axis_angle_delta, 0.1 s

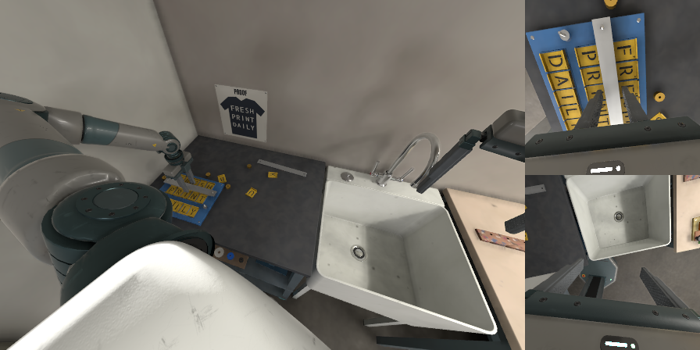R 504 -138 416, 0 0 -100, 0 -100 0, 128. L 301 659 37, 0 0 -100, 93 36 0, 44. Base. Head 39 48. Camera 115 52 706, 52 42 -75, 63 -78 0

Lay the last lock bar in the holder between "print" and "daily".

right position: 0.0 0.0 0.0
left position: 0.0 0.0 0.7; rotation: 0.65 -0.58 0.49 0.1
base: 0.0 0.0 0.0
